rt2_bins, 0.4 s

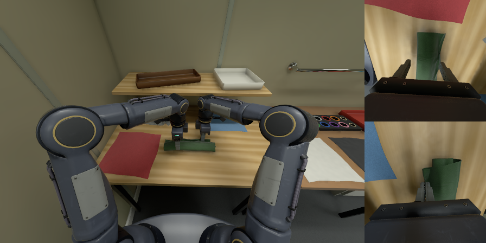R 500 -115 17, -13 0 -99, -99 2 13, 2. L 450 20 61, 0 1 -100, 100 -3 0, 76. Base. Head 0 42. Camera 56 0 549, 74 0 -67, 0 -100 0

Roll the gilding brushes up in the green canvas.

0 128 128 128 128 128 128 248 127 128 114 128 128 128 88 128 128 128 128 128
